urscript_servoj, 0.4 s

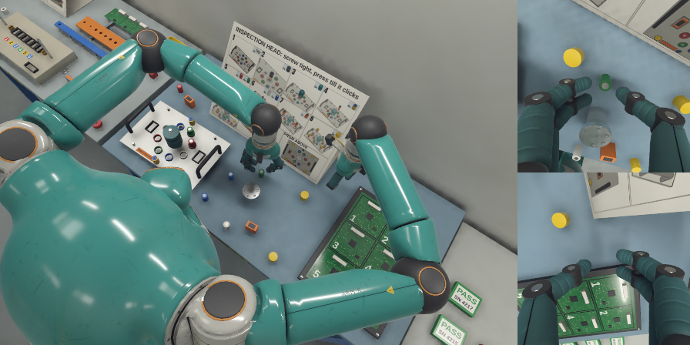R joints 74 65 -61 100 88 -91 59, 470 -255 99, 0 0 -100, 99 -15 0, 30, tips 0 -24 145, 12 23 147, -12 23 147. L joints 96 25 -85 93 -89 79 19, 389 -52 56, -1 1 -100, 37 -93 -1, 29, tips 0 24 145, 12 -22 147, -12 -22 147. Torso joints 486. Base. Camera 36 -278 897, 36 24 -90, 59 -81 2
servoj([1.2909, 1.1293, -1.0589, 1.7406, 1.5287, -1.5869, 1.0264]) # right
rq_move(195) # right
set_thumb([0.000, -0.024, 0.145]) # right
set_index([0.012, 0.023, 0.147]) # right
set_middle([-0.012, 0.023, 0.147]) # right
servoj([1.6823, 0.4287, -1.4753, 1.6206, -1.5510, 1.3760, 0.3348]) # left
rq_move(197) # left
set_thumb([0.000, 0.024, 0.145]) # left
set_index([0.012, -0.022, 0.147]) # left
set_middle([-0.012, -0.022, 0.147]) # left
set_torso([0.486])
set_base([0.000, 0.000, 0.0000])

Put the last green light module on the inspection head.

servoj([1.2906, 1.1289, -1.0591, 1.7398, 1.5287, -1.5865, 1.0260]) # right
set_thumb([0.000, -0.023, 0.145]) # right
set_middle([-0.012, 0.023, 0.146]) # right
servoj([1.6751, 0.4270, -1.4807, 1.6186, -1.5631, 1.3661, 0.3398]) # left
rq_move(198) # left
set_thumb([0.000, 0.023, 0.145]) # left
set_base([0.000, 0.000, -0.0001])
